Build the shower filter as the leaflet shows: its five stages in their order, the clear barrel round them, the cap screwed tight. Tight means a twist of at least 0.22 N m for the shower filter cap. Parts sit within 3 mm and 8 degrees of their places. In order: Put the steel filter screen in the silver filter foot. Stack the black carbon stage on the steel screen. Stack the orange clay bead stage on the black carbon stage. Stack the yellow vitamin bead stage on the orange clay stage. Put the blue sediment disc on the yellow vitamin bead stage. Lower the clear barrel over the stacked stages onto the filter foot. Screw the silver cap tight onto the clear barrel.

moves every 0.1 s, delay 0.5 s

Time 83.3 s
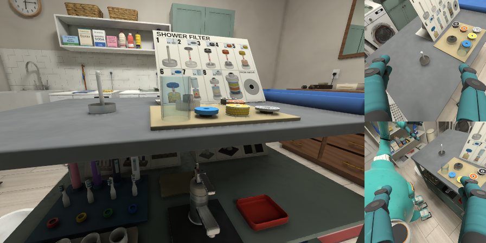C515 R550433264422557526544519588126t500425646i512574647m488574647e636461235 L434457307539561569575522438126t500575645i512426647m488426647e359468242 E504515

hold
B500501501
B499505503
B499511505
B498517507
B498522510
B497526513
B497529514
B496532515
B496534517
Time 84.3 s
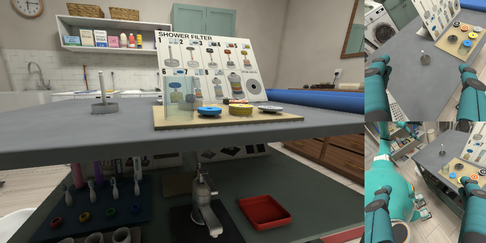C515 R551433264422557526544519588126t500425646i512574647m488574647e634461235 L434456307539561569575522438126t500575645i512426647m488426647e357468242 E504515

B495536518
B495537518
B496537517
B496535517
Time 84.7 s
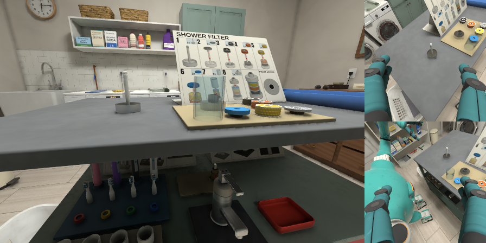C515 R550433264422557526544519588126t500425646i512574647m488574647e634461236 L434457307539561569575522438126t500575645i512426647m488426647e357468241 E504515

B496534516
B496531515
B497528513
B497524512
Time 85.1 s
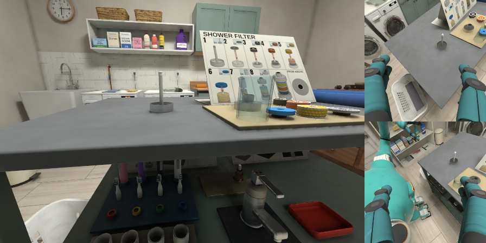C515 R550433264422557526544519588126t500425646i512574647m488574647e634461236 L434457307539561569575522438126t500575645i512426647m488426647e357468241 E504515

B498519510
B499514507
B499509504
hold
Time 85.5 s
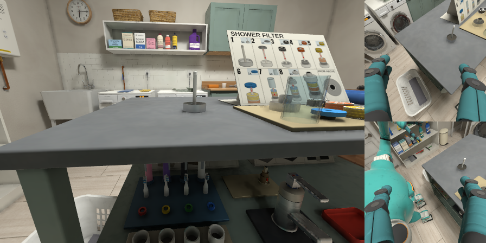C515 R550433264422558526544519588126t500425646i512574647m488574647e634461235 L434457307539561569575522438126t500575645i512426647m488426647e357468242 E504515

hold
hold
hold
hold
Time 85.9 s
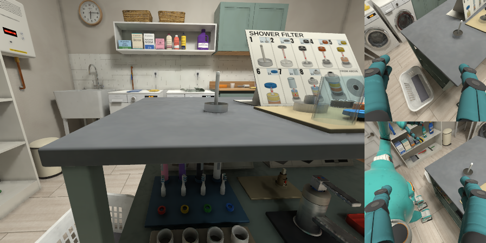C515 R550433264423558526544519588126t500425646i512574647m488574647e636461235 L434457307539561569575522438126t500575645i512426647m488426647e359468242 E504515

hold
hold
hold
E492500
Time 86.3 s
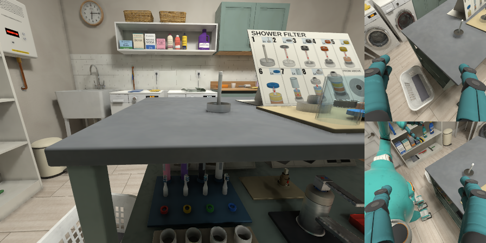C515 R550433264422557526544519588126t500425646i512574647m488574647e636461235 L434457307539561569575522438126t500575645i512426647m488426647e359468242 E504515

E468500
E435500
E405500
E388500
E390500
